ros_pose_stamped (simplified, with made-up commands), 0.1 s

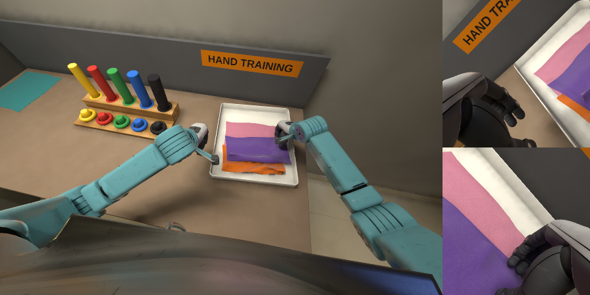R 562 -172 822, -2 -1 -100, 98 18 -3, 31, tips 15 22 125, 21 69 125, 4 68 125. L 421 122 923, 8 0 -100, -100 0 -8, 30, tips 15 -24 125, 21 -69 125, 4 -69 125. Base. Head 9 57. Camera 116 10 1412, 53 8 -84, 15 -99 0
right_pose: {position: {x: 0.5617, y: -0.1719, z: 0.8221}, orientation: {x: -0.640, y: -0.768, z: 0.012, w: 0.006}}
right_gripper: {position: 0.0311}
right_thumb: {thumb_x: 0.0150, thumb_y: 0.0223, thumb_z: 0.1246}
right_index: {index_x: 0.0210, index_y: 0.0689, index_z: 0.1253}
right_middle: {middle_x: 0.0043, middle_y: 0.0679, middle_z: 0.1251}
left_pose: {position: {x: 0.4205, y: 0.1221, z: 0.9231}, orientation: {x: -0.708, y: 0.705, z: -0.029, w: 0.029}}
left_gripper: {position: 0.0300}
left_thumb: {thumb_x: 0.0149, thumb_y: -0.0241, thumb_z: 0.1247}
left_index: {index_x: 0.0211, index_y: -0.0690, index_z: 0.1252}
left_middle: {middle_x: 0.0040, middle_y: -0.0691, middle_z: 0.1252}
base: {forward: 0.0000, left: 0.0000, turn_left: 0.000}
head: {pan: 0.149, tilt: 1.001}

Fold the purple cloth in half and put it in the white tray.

right_pose: {position: {x: 0.5646, y: -0.1715, z: 0.8211}, orientation: {x: -0.640, y: -0.768, z: 0.011, w: 0.005}}
right_gripper: {position: 0.0246}
right_thumb: {thumb_x: 0.0150, thumb_y: 0.0260, thumb_z: 0.1245}
right_index: {index_x: 0.0210, index_y: 0.0665, index_z: 0.1253}
right_middle: {middle_x: 0.0043, middle_y: 0.0662, middle_z: 0.1251}
left_pose: {position: {x: 0.4210, y: 0.1220, z: 0.9229}, orientation: {x: -0.708, y: 0.705, z: -0.029, w: 0.029}}
left_gripper: {position: 0.0301}
left_thumb: {thumb_x: 0.0151, thumb_y: -0.0243, thumb_z: 0.1246}
left_index: {index_x: 0.0210, index_y: -0.0690, index_z: 0.1251}
left_middle: {middle_x: 0.0041, middle_y: -0.0685, middle_z: 0.1252}
base: {forward: 0.0000, left: 0.0001, turn_left: 0.000}
head: {pan: 0.147, tilt: 1.001}
